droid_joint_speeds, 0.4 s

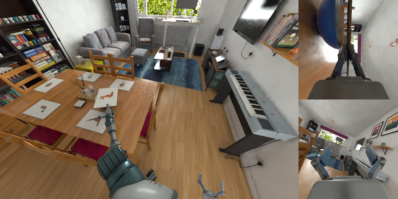R joints -22 -1 4 108 -39 56 -159, 374 -143 186, 66 48 58, 28 -87 40, 96. L joints 2 13 69 86 33 -8 -117, 239 837 141, 42 91 2, -1 -2 100, 4. Torso joints 362. Base. Head 45 46. Camera 63 61 927, 49 49 -72, 70 -71 0

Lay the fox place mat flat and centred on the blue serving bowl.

[0.00, 0.00, 0.00, 0.00, 0.00, 0.00, 0.00, 0.00, -0.15, 0.27, -0.16, -0.41, 0.14, 0.27, 0.13, 1.00, 0.000, 0.000, 0.000, 0.000, 0.00, 0.00]
